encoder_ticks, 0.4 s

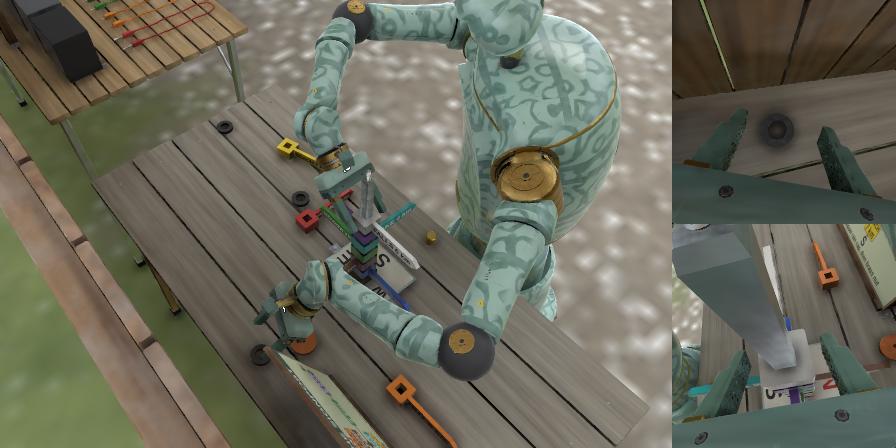R joints 114 -1 -100 81 -53 63 -83, 397 191 947, -46 58 -67, 77 63 1, 68. L joints 81 66 -84 107 57 -73 -86, 608 383 797, 62 19 -77, 29 -96 0, 68. Torso joints 204. Base. Camera 457 874 1871, 0 -58 -81, -100 1 -1
3343,2033,909,2968,1441,2768,1099,68,2973,2793,1091,3269,2699,1222,1068,68,204,0,0,2048

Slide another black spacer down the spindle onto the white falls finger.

3384,2140,931,2990,1445,2850,1065,68,2915,2736,1078,3157,2613,1318,1053,68,204,0,0,2048
